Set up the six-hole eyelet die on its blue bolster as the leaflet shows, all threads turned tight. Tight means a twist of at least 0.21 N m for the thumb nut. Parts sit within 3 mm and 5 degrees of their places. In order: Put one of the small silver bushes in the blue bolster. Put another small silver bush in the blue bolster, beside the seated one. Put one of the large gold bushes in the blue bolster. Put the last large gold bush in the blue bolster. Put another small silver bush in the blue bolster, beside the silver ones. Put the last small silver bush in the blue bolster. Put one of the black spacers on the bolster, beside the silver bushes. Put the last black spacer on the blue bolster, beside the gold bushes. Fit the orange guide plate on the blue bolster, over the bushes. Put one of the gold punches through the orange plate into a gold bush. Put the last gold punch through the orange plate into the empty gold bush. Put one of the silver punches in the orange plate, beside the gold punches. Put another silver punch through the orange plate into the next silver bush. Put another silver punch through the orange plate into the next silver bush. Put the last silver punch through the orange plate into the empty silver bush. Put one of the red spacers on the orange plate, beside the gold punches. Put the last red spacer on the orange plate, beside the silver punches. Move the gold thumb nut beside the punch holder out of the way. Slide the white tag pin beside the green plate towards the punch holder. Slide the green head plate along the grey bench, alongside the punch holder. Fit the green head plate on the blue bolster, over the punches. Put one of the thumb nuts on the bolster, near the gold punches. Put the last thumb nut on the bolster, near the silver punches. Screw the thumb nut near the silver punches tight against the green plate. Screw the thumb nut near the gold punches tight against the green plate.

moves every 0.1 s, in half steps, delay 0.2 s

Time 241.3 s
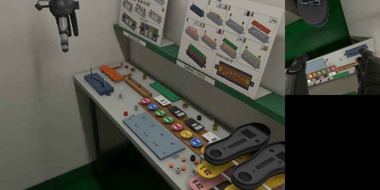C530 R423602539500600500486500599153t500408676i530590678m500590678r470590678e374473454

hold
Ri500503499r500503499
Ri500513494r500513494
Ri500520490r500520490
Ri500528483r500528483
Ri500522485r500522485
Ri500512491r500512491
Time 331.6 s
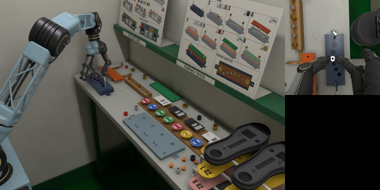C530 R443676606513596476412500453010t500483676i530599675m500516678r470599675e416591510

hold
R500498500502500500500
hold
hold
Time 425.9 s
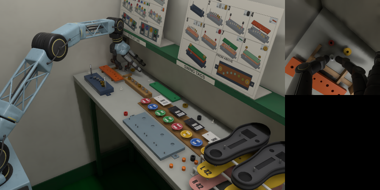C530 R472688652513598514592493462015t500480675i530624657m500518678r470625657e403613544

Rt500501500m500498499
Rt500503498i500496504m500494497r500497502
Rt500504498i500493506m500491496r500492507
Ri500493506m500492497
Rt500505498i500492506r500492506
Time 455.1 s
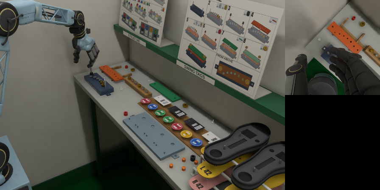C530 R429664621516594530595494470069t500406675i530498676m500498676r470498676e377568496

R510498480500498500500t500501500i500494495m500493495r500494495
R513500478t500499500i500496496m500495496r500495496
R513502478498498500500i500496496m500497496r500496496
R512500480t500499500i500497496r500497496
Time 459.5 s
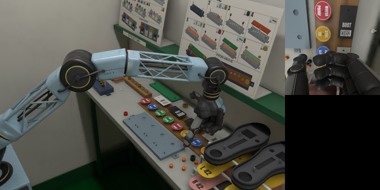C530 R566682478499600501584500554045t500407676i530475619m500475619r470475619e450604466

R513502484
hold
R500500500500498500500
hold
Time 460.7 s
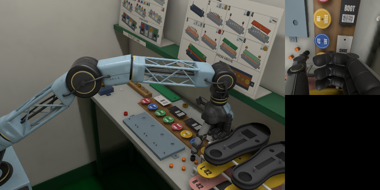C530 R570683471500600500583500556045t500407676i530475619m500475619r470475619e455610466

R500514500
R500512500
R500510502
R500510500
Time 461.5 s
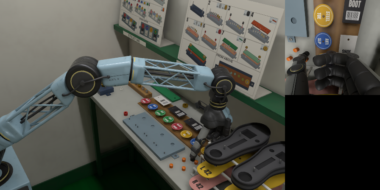C530 R569687470499600499583501556046t500405675i530475619m500475619r470475619e454610466

R500500500
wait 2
R495500503t500499500
R492500507
R490500510t500499500
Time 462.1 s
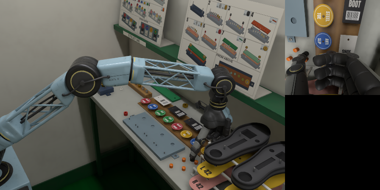C530 R569687470500600499583501556047t500404674i530475619m500475619r470475619e454610466

R492500511
R490500510t500500499
R490500510
R492500511t500499499
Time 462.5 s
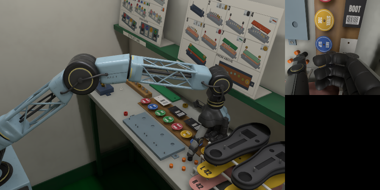C530 R567687472500600500583500556050t500402674i530475619m500475619r470475619e453608467

R492500509
R495500505
hold
hold
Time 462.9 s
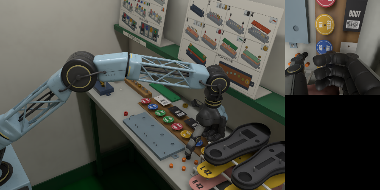C530 R566687474500600500583500556050t500401673i530475619m500475619r470475619e451606468

R500480500
R500464500t500499500
R500468500
R500488500
Rt500501500
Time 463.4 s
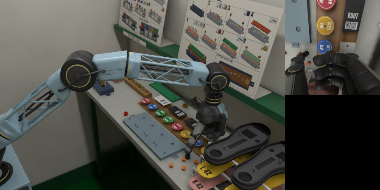C530 R566683474500600500583500556051t500401673i530475619m500475619r470475619e450605468

hold
R498500502500498500500
R492498507500492500500
R485496511500482500500
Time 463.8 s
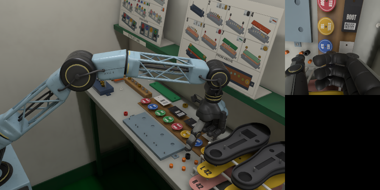C530 R566681474500600500583500556051t500401673i530475619m500475619r470475619e450605468

R477494512502468500500
R472494508504454501500
R469492504504444503500
R469492502504436503500e482478490
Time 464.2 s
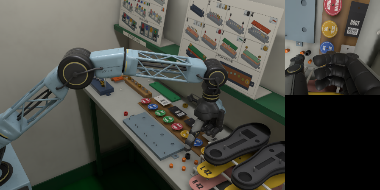C530 R563681476500600500576500566051t500401672i530475619m500475619r470475619e448602468

R470494498505432505500e484482497
R470494498505432505500e488486500
R474494497503432507500e493492496
R474496497503432507500e494494499
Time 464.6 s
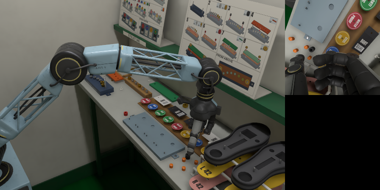C530 R557680477498600503541498591051t500400672i530475619m500475619r470475619e444597466

R474496497503432507500e496496497
R474496497500432508500e496496501
R475494495500434508500e498498502
R476494497498434510500
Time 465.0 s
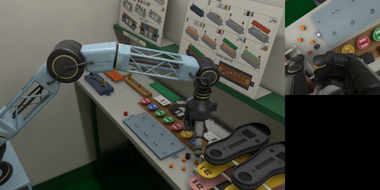C530 R551679476493600503493497600051t500400672i530475619m500475619r470475619e442595465

R473494494498432510500
R473494494496432509500e492492507
R471494490494434511500
R473494492492436511500
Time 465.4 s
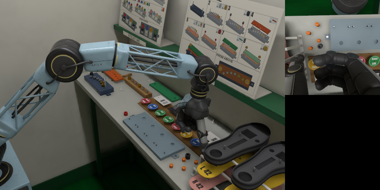C530 R546678475487599497448495585051t500400672i530475619m500475619r470475619e441594465

R474496486490442510500
R477496483490452508500
R485498485492466507500
R491498484493480505500
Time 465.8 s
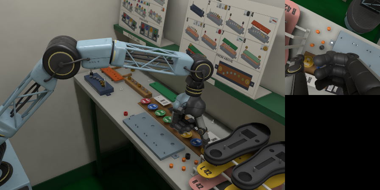C530 R540677473484598486416494554051t500400672i530475619m500475619r470475619e438592466

R498500489496490501500e500498492
hold
hold
hold
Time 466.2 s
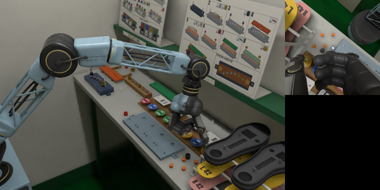C530 R538676470484596479408494539051t500400672i530475619m500475619r470475619e437590465

Ri500500501m500500501r500500501
Rt500501500i500506521m500505518r500506520
Rt500503502i500540555m500535551r500540554
Rt500505503i500606557m500575562r500606557
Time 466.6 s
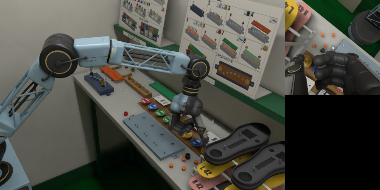C530 R538676470484596479408494539051t500400672i530475619m500475619r470475619e437590465

Rt500506503i500633522m500595543r500633523
Ri500605491m500585511r500606491
Rm500551494r500552480
Ri500517489m500524493r500518489
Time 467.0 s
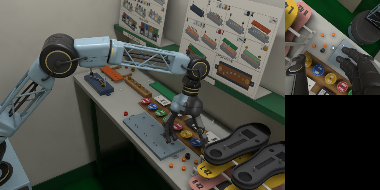C530 R538676470484596479408494539111t500404675i530564684m500538684r470563684e437590465

Ri500513490r500513490
Rt500502500i500510492m500501499
R498498500t500505500m500495500
Rt500508500m500491500
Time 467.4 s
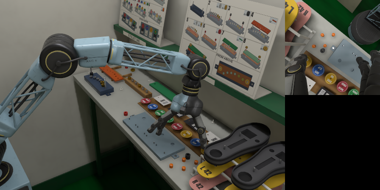C530 R538676470484596479408494539153t500408676i530617663m500589678r470619662e437590465

Rt500510500m500490500
Rt500510500m500490500
Rt500509500m500490500
Rt500508500m500490500
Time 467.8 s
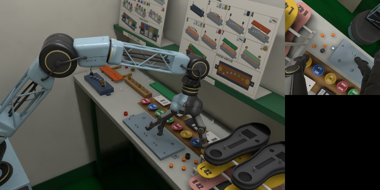C530 R538676469484596479408494539141t500416676i530624657m500580678r470624658e436590465

Rt500506500m500489500
Rt500506499m500489499
Rt500507499m500489499
Rt500508499m500489500
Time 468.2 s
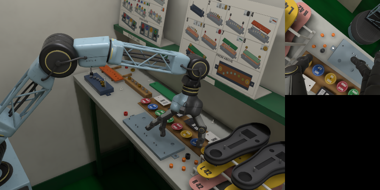C530 R538676469484596479408494539119t500426677i530624657m500568678r470624658e436590465

Rt500508500m500489501
Rt500509500m500489500
Rt500509500m500488500
Rt500510500m500488500
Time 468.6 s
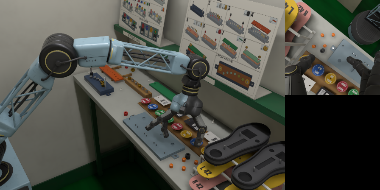C530 R538676469484596479408494539098t500434676i530624657m500555678r470624658e436590465

Rt500509500m500488500
Rt500509500m500488500
Rt500509500m500488500
Rt500510500m500488500
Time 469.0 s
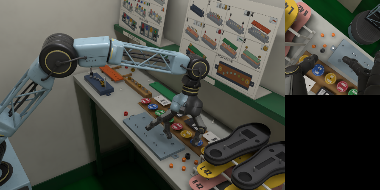C530 R538676469484596479408494539074t500443676i530624657m500541678r470624658e436590465

Rt500511500m500490500
Rt500512500m500495500
Rt500512500m500496500
Rt500512500m500498500
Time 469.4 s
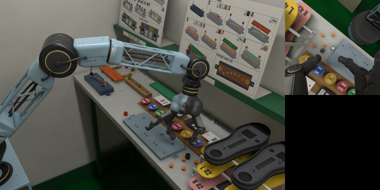C530 R538676469484596479408494539050t500454676i530624657m500527678r470624658e436590465

Rt500512500
Rt500502499m500497499
Rt500506498i500497503m500488496r500498501
Rt500501500i500501500m500501500r500501499
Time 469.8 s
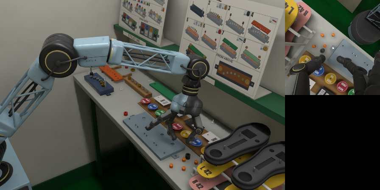C530 R538676469484596479408494539033t500467676i530624657m500523678r470624658e436590465

R506502491t500504500r500501499e505504505
R515506479t500503501e511510504
R523522466t500501500m500499500e520518504
R527536457t500503499i500498501m500493498r500496503e525524499
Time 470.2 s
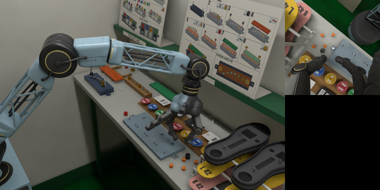C530 R538676469484596479408494539027t500471675i530624658m500521677r470624657e437590465

R524538462t500502500i500501499m500501500r500500499e524522501
R518530471i500502498r500501499e518516502
R509514486i500503497
Ri500504496
